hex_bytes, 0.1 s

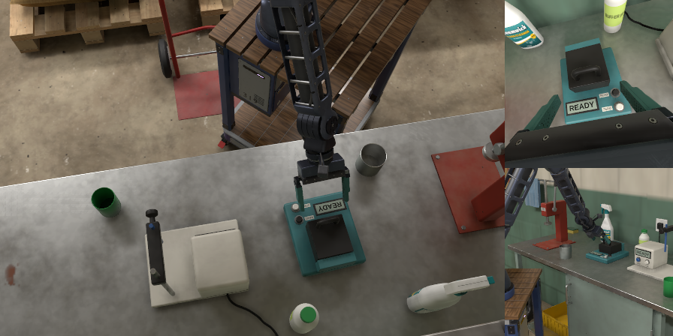R 206 1181 416, 15 76 -64, -97 0 -23, 110. Camera 1303, 1 92 40, 100 -2 0

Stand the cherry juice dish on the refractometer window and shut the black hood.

80D7FA7737FE7D7800000
